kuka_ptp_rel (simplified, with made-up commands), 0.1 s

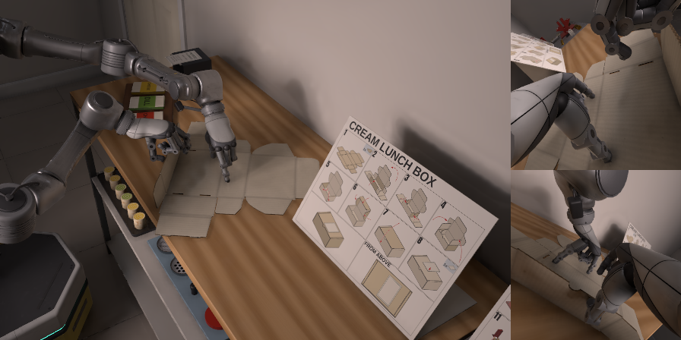R joints 62 36 -65 112 14 -84 80, 699 -33 80, 37 3 -93, 93 6 37, 34, tips 14 16 124, 16 84 125, 7 47 80, -11 43 71. L joints 73 25 -55 61 80 -59 -15, 810 17 15, 1 -2 -100, -53 85 -2, 74, tips 9 12 132, 18 -108 135, 6 -47 81, -11 -43 72. Torso joints 579. Base. Camera 1030 -1174 920, -8 79 -60, 99 10 0

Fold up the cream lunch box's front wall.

R: GRIP(34.2)
R: SET_thumb({thumb_x 0.7, thumb_y 3.3, thumb_z -0.3})
L: PTP_REL {A1 -0.01, A2 0.01, A3 -0.01, A4 0.05, A5 -0.02, A6 0.00, A7 0.04}
L: GRIP(58.3)
